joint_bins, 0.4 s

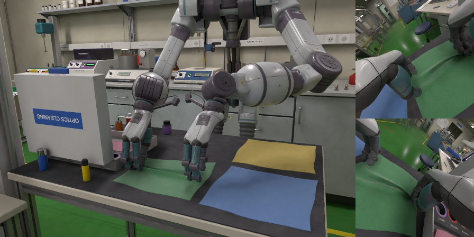R joints 43 13 -32 80 8 -69 31, 804 -81 19, 0 0 -100, 100 -1 0, 1, tips 22 51 150, 30 71 153, 6 73 153. L joints 55 28 -57 83 24 -64 48, 799 112 30, 1 -1 -100, -100 1 -1, 49, tips 21 -24 153, 30 -93 154, 5 -93 155. Torso joints 552. Base. Camera 1510 387 377, -88 -41 -25, -42 91 -3

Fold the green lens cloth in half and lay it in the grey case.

128 128 128 128 128 128 128 0 128 129 128 128 127 128 128 126 128 128 128 128 129 128 127 128 118 128 130 128 128 125 128 128 125 128 128 128 128 128
